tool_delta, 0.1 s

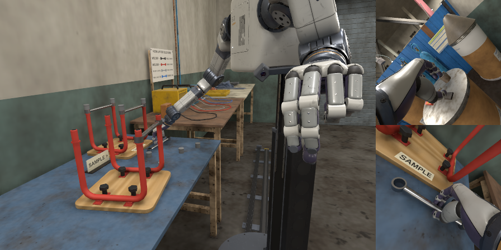R -200 466 1377, 1 100 0, -91 1 41, 15, tips 15 33 125, 23 62 126, 6 64 126, -10 40 66, -22 39 59. L 134 97 252, -19 82 -53, 51 55 66, 40, tips 15 -19 124, 23 -74 126, 6 -75 125, -10 -40 66, -21 -39 60. Base. Camera 1201, -1 25 97, 100 4 0

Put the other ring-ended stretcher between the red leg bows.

R500500501500500500485t500503500i500497500m500494499r500500500l500500500 L500500500500500500501t500500500i500500500m500500500r500500500l500500500 B500500500
